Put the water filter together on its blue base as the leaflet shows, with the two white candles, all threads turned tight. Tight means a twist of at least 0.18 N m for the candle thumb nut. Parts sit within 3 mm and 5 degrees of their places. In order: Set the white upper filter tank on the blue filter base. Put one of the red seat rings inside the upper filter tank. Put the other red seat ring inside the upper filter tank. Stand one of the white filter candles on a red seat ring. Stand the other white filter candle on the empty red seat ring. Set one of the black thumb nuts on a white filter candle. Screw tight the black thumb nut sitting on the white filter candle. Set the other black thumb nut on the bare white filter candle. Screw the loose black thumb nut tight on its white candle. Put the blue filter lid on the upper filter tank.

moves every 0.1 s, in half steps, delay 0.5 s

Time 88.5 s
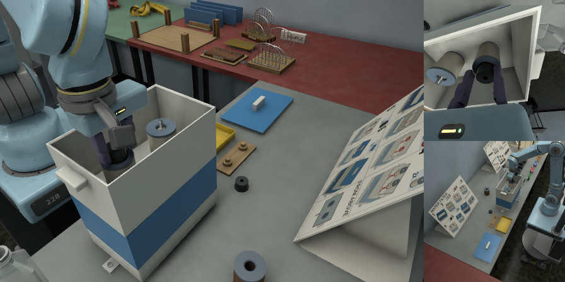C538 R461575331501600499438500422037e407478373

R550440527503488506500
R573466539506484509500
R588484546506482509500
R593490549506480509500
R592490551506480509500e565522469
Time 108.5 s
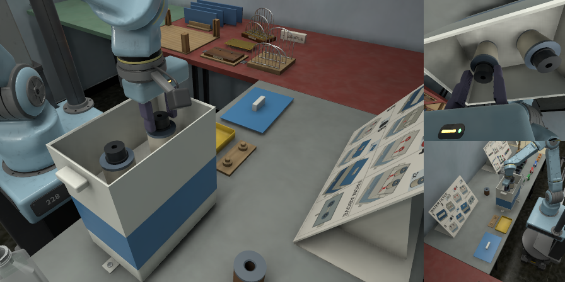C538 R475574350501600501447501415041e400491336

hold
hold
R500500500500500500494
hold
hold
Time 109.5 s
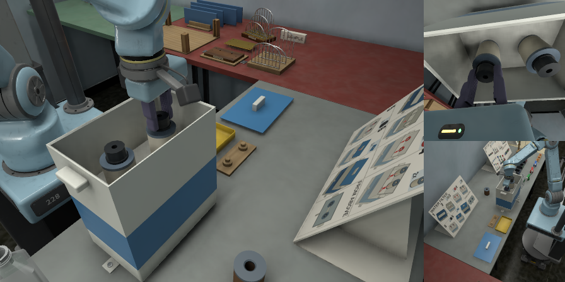C538 R475574350501600501449501414029e401491336

R494502513500612500500
R497502515500614500500
R501502514500614500500
R505500513500614502500
R507500513500608502500
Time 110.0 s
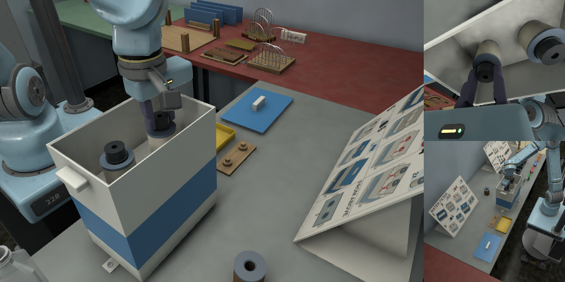C538 R474574351501600501416502446028e401486346

R508500511500604500500
R512500508500604500500
R513500506500604500500
R513500504500604500500e514500508
R515500501500602500500
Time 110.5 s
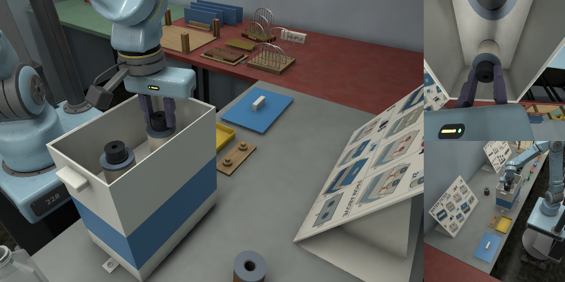C538 R474574355501600501413500549028e404481361

R514500499500602500500
R513500495500604500500
R513500493500604500500
R511500492500602500500
R510500490500602500500
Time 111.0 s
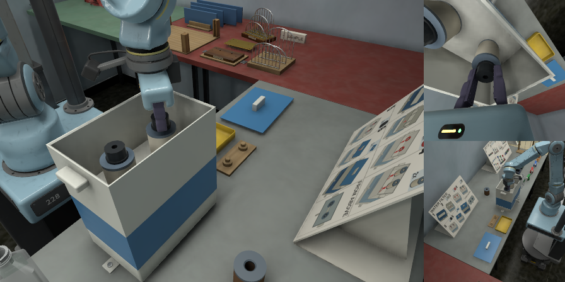C538 R477574357501600501493499600028e408480366

R508502488502606500500
R506502487502608500500
R503502485500608500500
R499502486500610500500
R497502486500610500500
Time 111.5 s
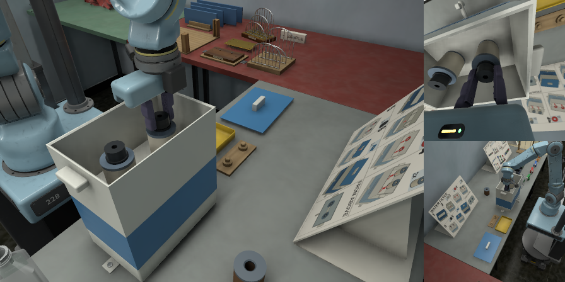C538 R480574356501600500578499562028e411480369

R493502487500608500500
R494502489500592500500
R495502493500572500500
R495502495500548500500
R497500496500524500512
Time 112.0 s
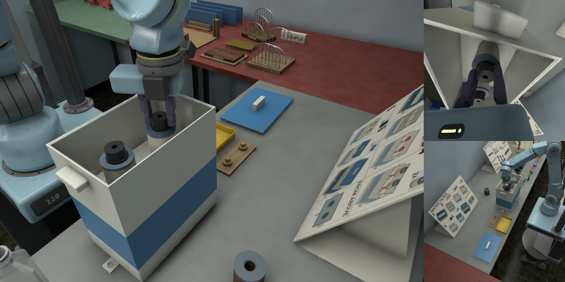C538 R481574352501600500594499465028e413480371

R500500498500508500500
hold
hold
hold
hold
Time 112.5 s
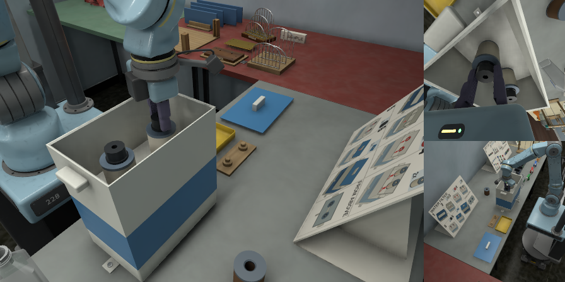C538 R479574350501600500551500414028e413480372

R502500498500498500500e500502490
R505500495500490500500
R507500497500470500500
R509500504500448500500
R508500509500422500500
R509500513500402500500
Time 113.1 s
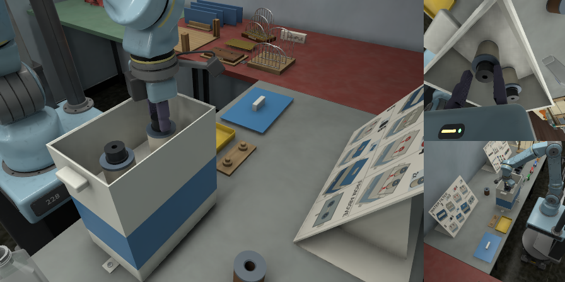C538 R479574350501600500549500413041e413480372

R507500517500394500500
R505502517500392500500
R500502518500392500500
R496500519500390500500e492500489
R493498516500392500500e488500488
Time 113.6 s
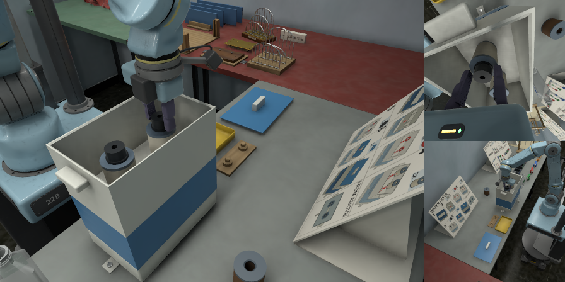C538 R481574351501600500584499446041e413480369

R490500512500394500500
R488500512500396500500
R486500511500396500500
R485500507500398500500
R484500503500400500500
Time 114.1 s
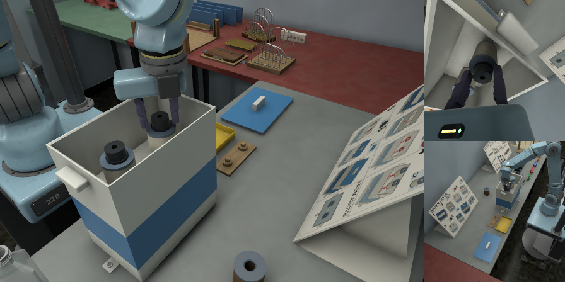C538 R482574356501600501590499544041e412480367

R484500501500400500500e482498489
R483500497500400500500e481500485
R484500493500400498500e481500485
R486500491500400500500
R488500488500398500500
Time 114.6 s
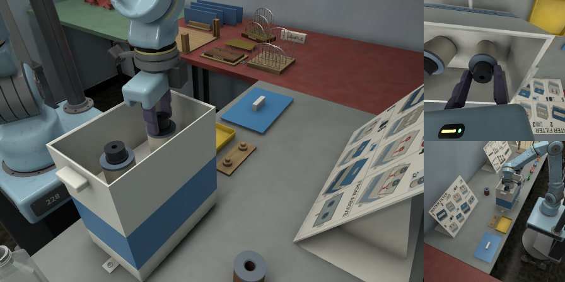C538 R478574358501600501513499599041e408480367

R491500485500396500500
R493500483500394500500e483512456
R497500482500390500500e483518442
R500500482502388500500
R503500483502386500500
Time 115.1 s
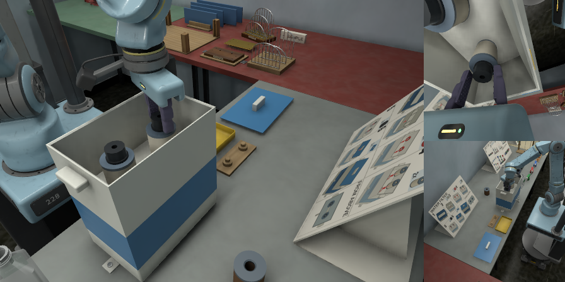C538 R474574357501600501427500568041e404480362

R507502482500388500500
R509500486500396500500
R513500491500418500500
R509500496500448500500
R504502501500476500500
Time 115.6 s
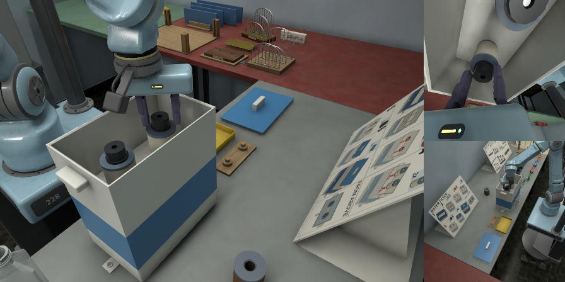C538 R473574352501600501404501472041e400486347

hold
R500500500
hold
R500500500500500500492
R501500504
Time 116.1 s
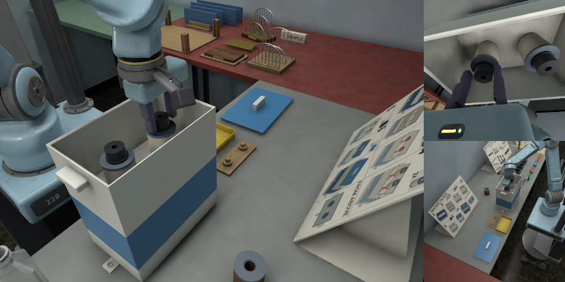C538 R475574349501600501448501414041e400491336

R501500504500500500485
hold
hold
hold
hold
R500500500500500500493
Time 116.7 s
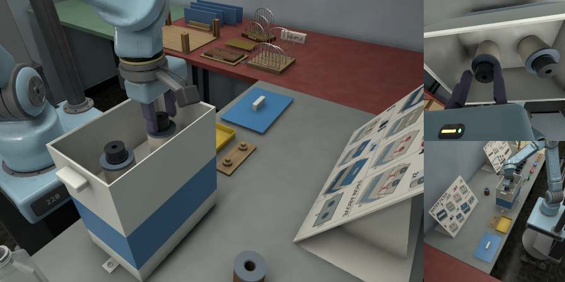C538 R475574350501600501449501414041e401491336

hold
hold
R498500500500512500500
R496500503500536500500
R495502505500564500500
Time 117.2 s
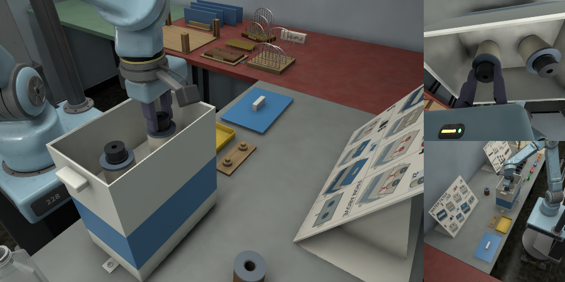C538 R475574350501600501449501414029e401491336

R494502509500590500504
R494502511500606500500
R496502513500614500500
R499502515500614500500
R503500514498612500500
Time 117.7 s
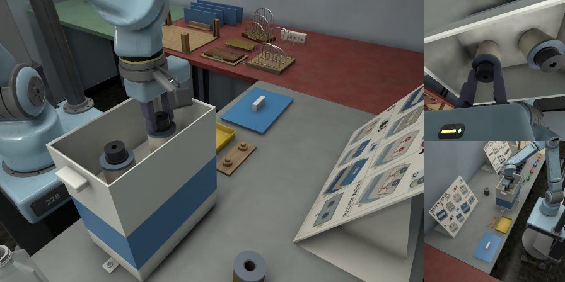C538 R475574351501600501428501430028e401489340

R505500513498610502500
R506500511500608500500
R508500511500604500500
R512500508500604500500
R511500506500602500500
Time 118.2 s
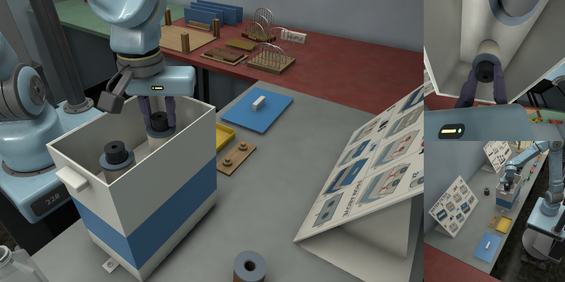C538 R474574354501600501404501527028e403482357

R513500504500602500500e515500505
R513500502500604500500e515502501
R514500497500604500500
R513500495500604500500
R511500494500604500500
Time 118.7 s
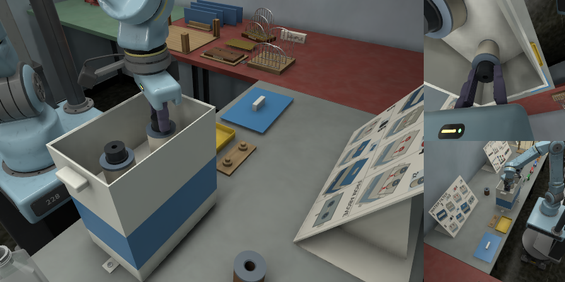C538 R476574357501600500471500596028e407480366

R511500492500604500500
R508500490500604500500
R506500489500606500500
R504500487500606500500
R501500485500608500500
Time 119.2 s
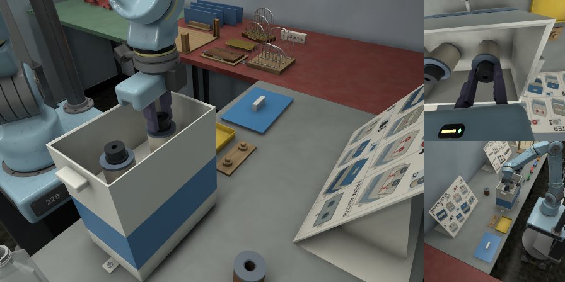C538 R479574356501600500564499577028e410480368

R497500486500610500500
R495500487500608500500
R494500489500604500500
R492500491500586500500
R495500495500562500500
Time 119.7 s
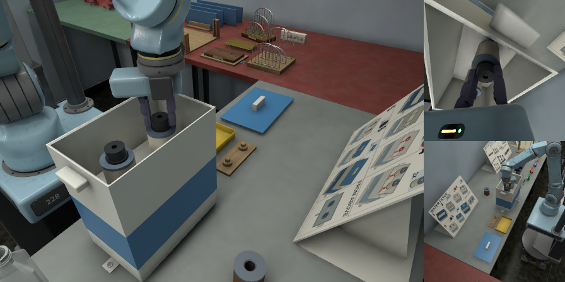C538 R481574353500600500599500487028e413480370

R497500496500536500500
R498500498500516498512
hold
R500500500500502500500
hold
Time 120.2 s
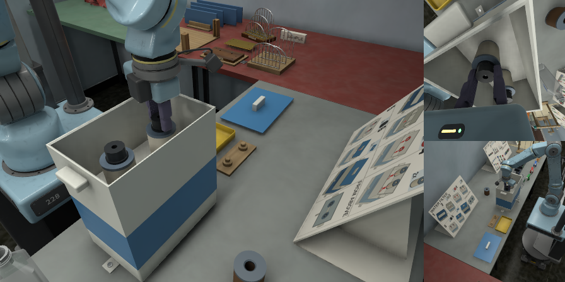C538 R479575350500600500555500417028e413480372

hold
R503500495500496500500
R505500495500488500500
R508500498500470500500e501504485
R509500504500446500500
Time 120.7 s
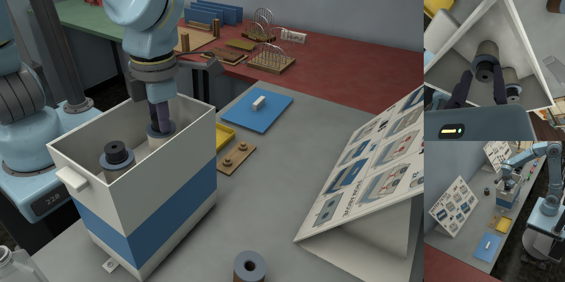C538 R479575350501600500549500413041e413480372

R510500508500420500500
R509500515500402500500
R505500515500396500500
R503500516500394500500
R501500518500394500500
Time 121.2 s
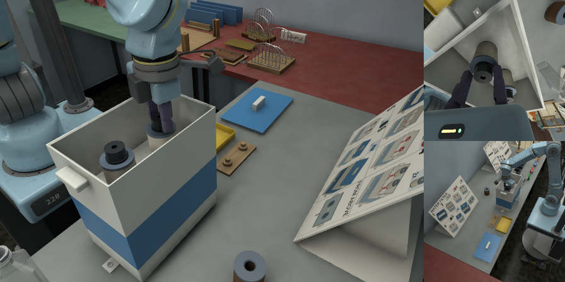C538 R481575350501600500568500427041e413480370

R498500519500394500500
R493500516500394500500e490500490
R491500514498392500500
R488500512500394500500
R486500511500396500500
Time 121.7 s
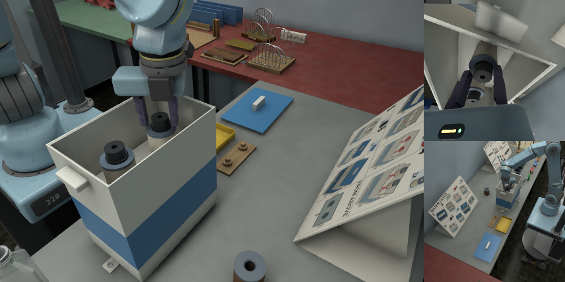C538 R482574354501600501599499515041e413481368

R483500505500398500500
R484500503500400500500e484498491
R484500501500398500500e484498489
R483500497500398500500e484500489
R485500495500398500500e483500487
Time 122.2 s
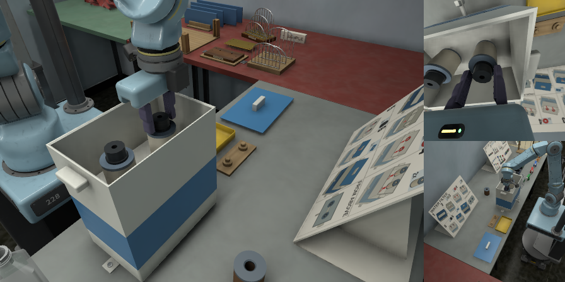C538 R479574358501600501541499591041e410480367

R486500491500400500500e482502483
R488500488500400500500e483504477
R489500486500396500500e483508467
R493500483500394500500
R497500482500392500500
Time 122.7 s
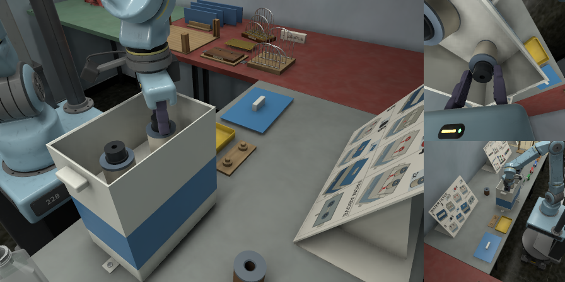C538 R475574357501600501448500586041e405480364

R500500482500392500500
R503502485500406500500
R506502489502430500500
R506500497500460500500
R502500500500486500500
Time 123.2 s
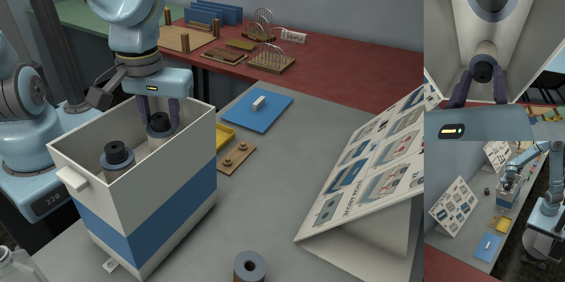C538 R472574354501600500400501504041e401482355

hold
R500500498
R500500498500500500492
R502500500
R504500501500500500486
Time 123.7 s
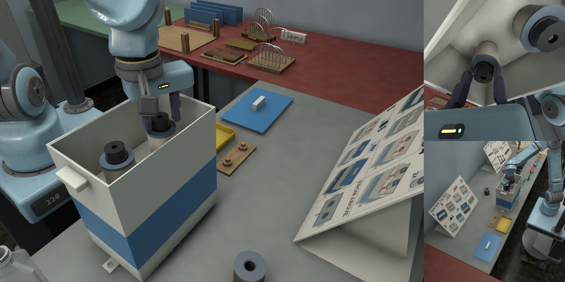C538 R473574351501600500413501451041e400486345

hold
hold
R500498500500500500491
hold
hold
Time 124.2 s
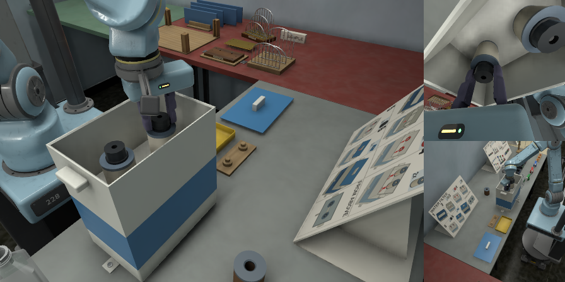C538 R474574351501600501413501451030e400486345

R498498500500502500500
R498500502500520500500
R497500505500544500500
R498500509500572500500
R498500513500594502500
